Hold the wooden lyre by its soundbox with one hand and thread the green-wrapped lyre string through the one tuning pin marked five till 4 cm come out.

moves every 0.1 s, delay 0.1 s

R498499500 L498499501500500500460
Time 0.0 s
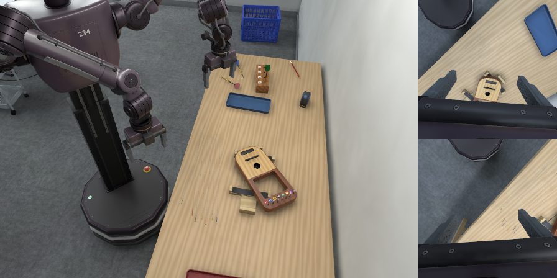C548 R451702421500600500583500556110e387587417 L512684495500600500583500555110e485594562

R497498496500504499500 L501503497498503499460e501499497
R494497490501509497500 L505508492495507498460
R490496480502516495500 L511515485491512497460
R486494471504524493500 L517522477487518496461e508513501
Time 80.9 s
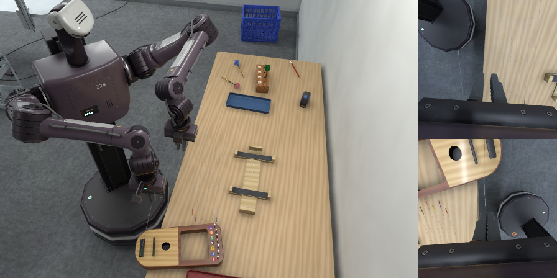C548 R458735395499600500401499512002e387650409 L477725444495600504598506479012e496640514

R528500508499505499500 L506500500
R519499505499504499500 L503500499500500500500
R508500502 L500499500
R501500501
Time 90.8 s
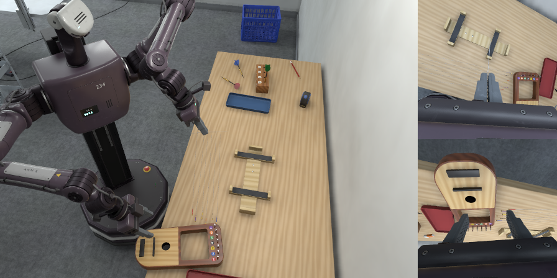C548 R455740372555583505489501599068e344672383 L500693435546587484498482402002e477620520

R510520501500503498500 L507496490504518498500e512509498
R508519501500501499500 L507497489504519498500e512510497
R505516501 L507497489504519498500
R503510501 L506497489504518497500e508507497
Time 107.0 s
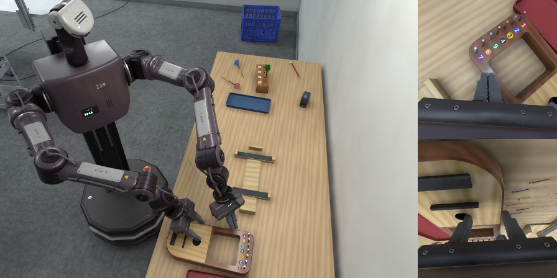C548 R495758376557581488519501598054e383686397 L525755378528587460418500442002e493670476

hold
hold
hold
hold
L500500500
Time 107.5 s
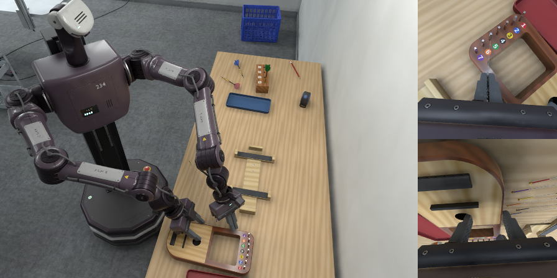C548 R495758376557581488519501598054e383686397 L525755378528587460418500442002e493670476

hold
hold
L499499500
hold
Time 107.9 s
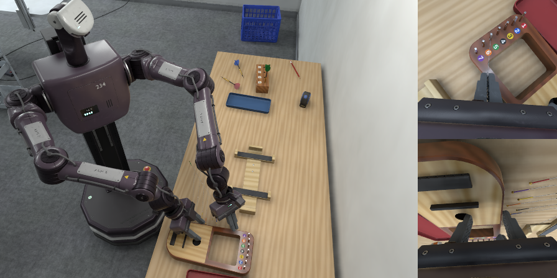C548 R495758376557581488519501598054e383686397 L525756377528587460418500442002e492670475

hold
hold
hold
L500499499
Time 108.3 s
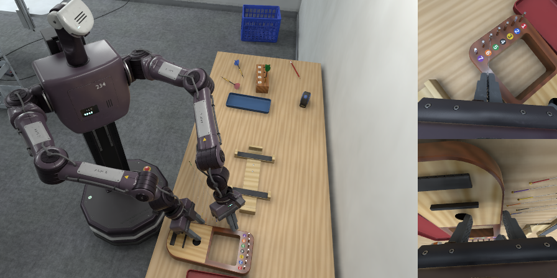C548 R495758376557581488519501598054e383686397 L525756377528587460418500442002e492670475

hold
L500500499
L500500499
L501499499
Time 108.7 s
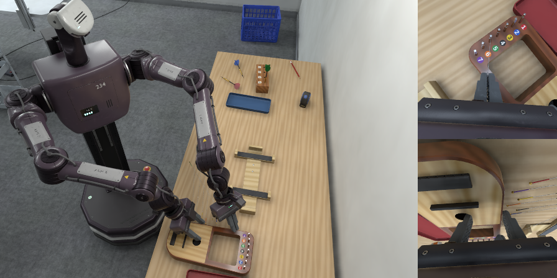C548 R495758376557581488519501598054e383686397 L526756376528587460418500442002e492670474

L501499499
hold
hold
hold
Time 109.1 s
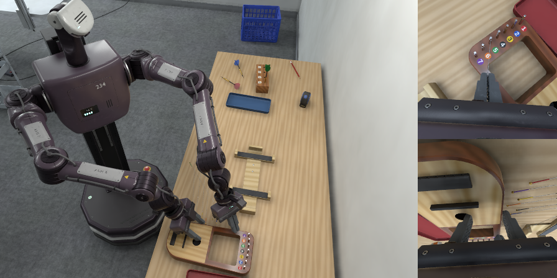C548 R495758376557581488519501598054e383686397 L526756376528587460418500442002e491671474

L501499497
L503499494
L504499494
L504498494
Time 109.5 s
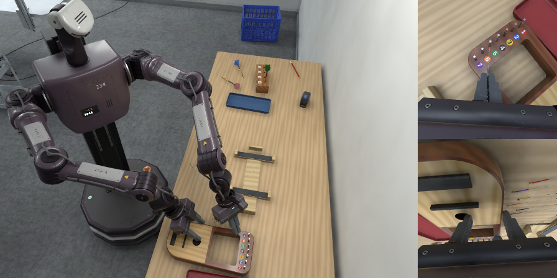C548 R495758376557581488519501598054e383686397 L528756374528587460418500442002e490672472

L504499494
L504499494
L504499494
L503499493
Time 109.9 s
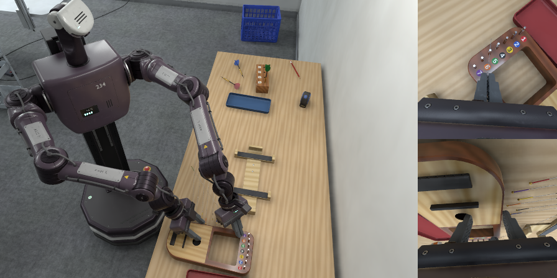C548 R495758376557581488519501598054e383686397 L530755371528587460418500442002e486674468

L503499494
L503499495
L503499497
L502499498
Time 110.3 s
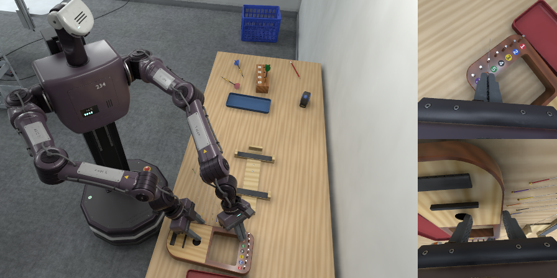C548 R495758376557581488519501598054e383686397 L532755368528587460418500442002e482677464

L500499499
hold
hold
hold
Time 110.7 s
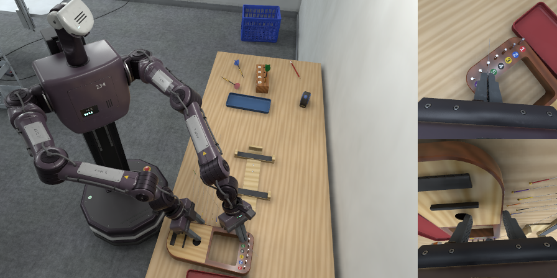C548 R495758376557581488519501598054e383686397 L533755367528587460418500442002e481678463

hold
hold
L498499503
L498499504
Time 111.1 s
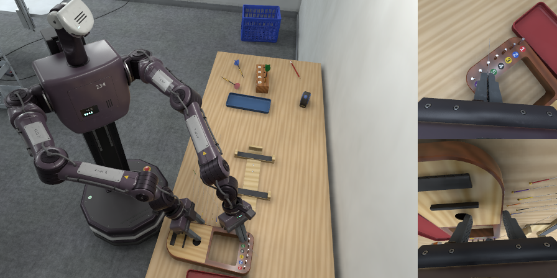C548 R495758376557581488519501598054e383686397 L532755367528587460418500442002e481678463

hold
hold
hold
L499500502500500500513
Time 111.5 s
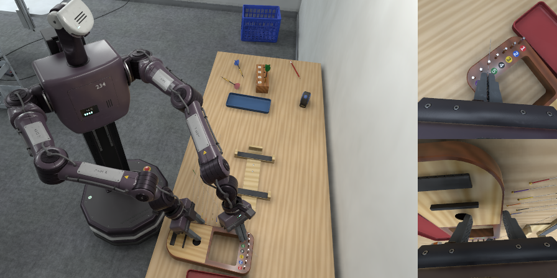C548 R495758376557581488519501598054e383686397 L532755367528587460418500442002e482678463

hold
hold
hold
hold
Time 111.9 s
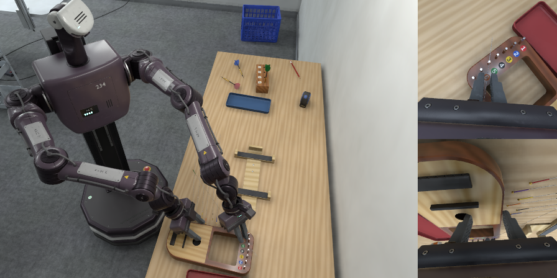C548 R495758376557581488519501598054e383686397 L533756367528587460418500442015e482678463

hold
hold
hold
R499499501500500500500
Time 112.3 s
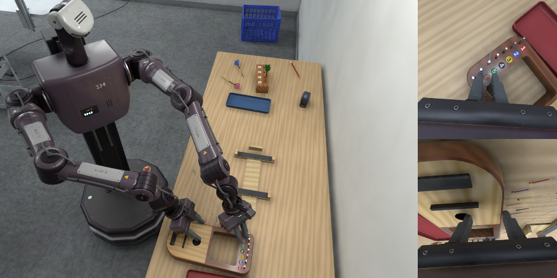C548 R495758376557581488519501598054e383686397 L533755367528587460418500442015e482678463

hold
hold
L498498502
R499499501500500500512
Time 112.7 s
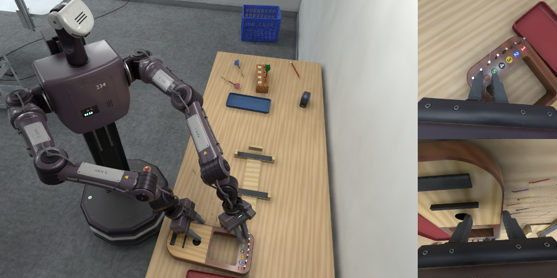C548 R496758376557581488520501598054e383686397 L533755367528587460419500442015e482678463

hold
hold
hold
R498499500
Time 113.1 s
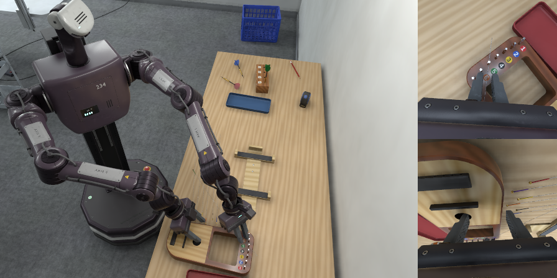C548 R496758376557582488520501598066e383686397 L533756367528587460418500442015e482678463

hold
hold
R496498502500499500500 L498496503
R493497503501499500500 L497492504
R490489503 L496485505
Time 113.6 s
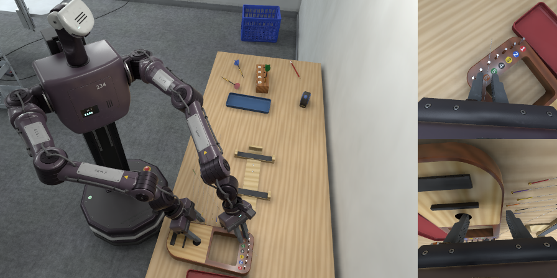C548 R495757377557582489519501598066e382685396 L533754367528587460418500442015e483676464

R487479503 L495478507
R486472503 L493472510
R484469504 L492470512
R485463504 L491467513
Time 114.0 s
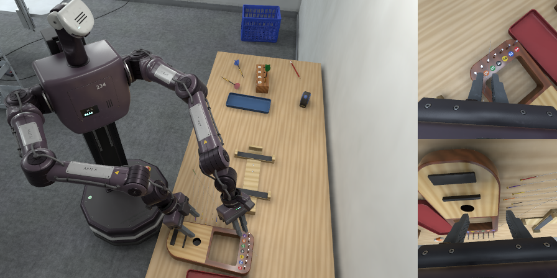C548 R489746378557582489519501598066e375680392 L530743371528587460418500442015e487667470

R485461503e491478496 L490465513
R487466503e494480498 L491469512
R490474503e497488499 L492476510
R494486501 L496487505
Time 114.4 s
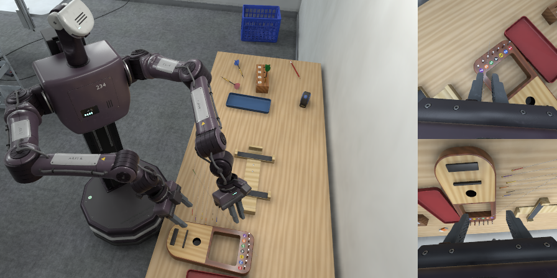C548 R484732379557582489519501598066e370673390 L527730375529587460418500442015e490659476

R498495500 L498496501
hold
L499499501
hold
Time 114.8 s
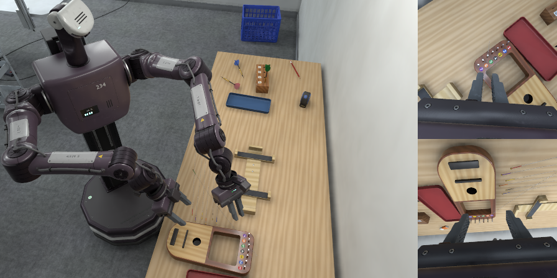C548 R484731379557582489519500598066e370672390 L527729375528587460418500442015e490658476

hold
R498498501
hold
R498499501
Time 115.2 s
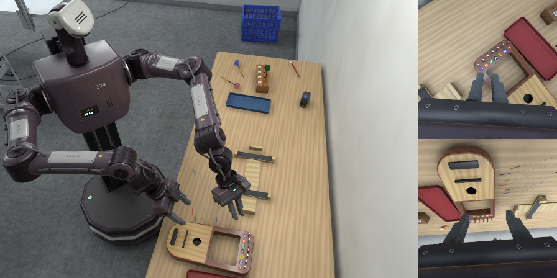C548 R484731379557582489519500598066e370672390 L527729376528587460419500442015e490658476

L498498501
L498498501
hold
hold
hold
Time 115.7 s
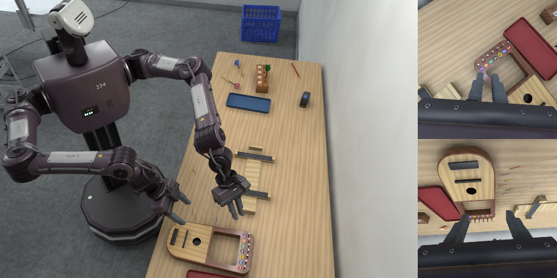C548 R483731379557582489519500598066e369672389 L527729375528587460418500442015e490658476

hold
hold
L499499501
hold
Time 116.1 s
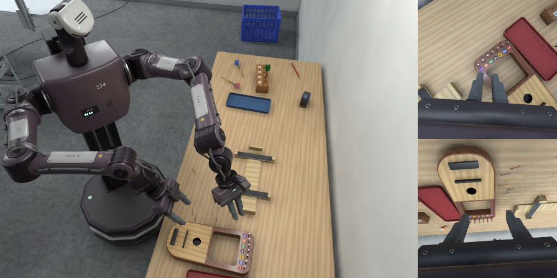C548 R484731379557582489519500598066e369672389 L527729375528587460418500442015e490658476

hold
hold
hold
hold
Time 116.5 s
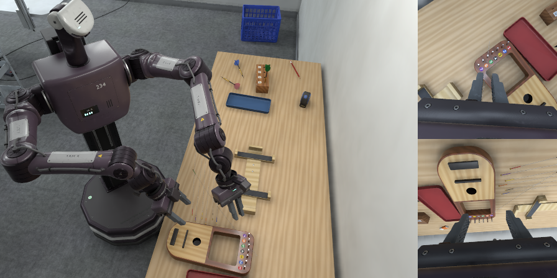C548 R484731379557582489519500598066e369672389 L527729375528587460418500442015e490658476

done
